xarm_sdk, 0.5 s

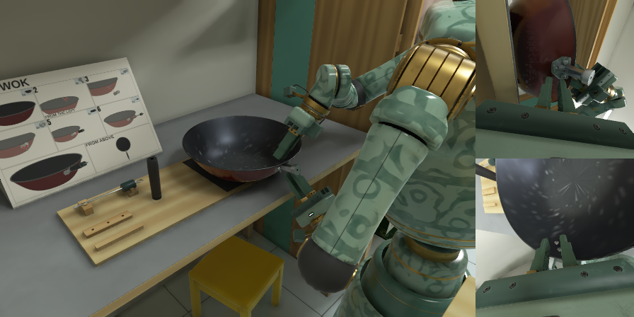R 371 135 107, 36 41 -84, 6 -91 -42, 20. L 338 134 56, 80 -21 56, -57 0 82, 12. Base. Camera 24 830 537, 49 -71 -50, -82 -57 1
right.set_servo_cartesian([371.1, 135.1, 107.3, -153.4, -20.6, -6.1])
right.set_gripper_position(154)
left.set_servo_cartesian([337.9, 134.3, 55.6, 55.7, -6.9, 80.0])
left.set_gripper_position(91)
base.move(0.0, 0.0, 0.0)

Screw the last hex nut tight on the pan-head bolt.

right.set_servo_cartesian([368.7, 128.6, 107.8, -153.6, -21.0, -5.0])
left.set_servo_cartesian([335.6, 137.1, 71.6, 55.8, -7.0, 80.0])
base.move(-0.2, 0.0, 0.0)
